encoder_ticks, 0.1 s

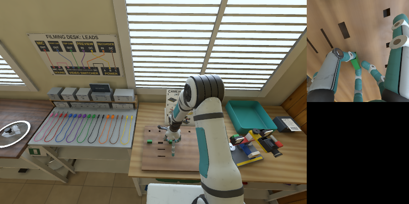R joints -9 48 112 0 20 80, 519 75 827, 0 0 -100, 32 -95 0, 27, tips 0 -22 145, 108 -35 133, 10 14 143, -14 22 146, -108 -35 134. Torso joints 772. Base. Camera 24 191 1720, 70 3 -71, 4 -100 0
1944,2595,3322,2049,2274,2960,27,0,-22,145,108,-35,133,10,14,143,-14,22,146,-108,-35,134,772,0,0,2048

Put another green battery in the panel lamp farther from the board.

1944,2578,3330,2049,2283,2960,10,0,-12,141,102,-33,138,8,11,142,-8,10,141,-102,-33,139,772,0,0,2048
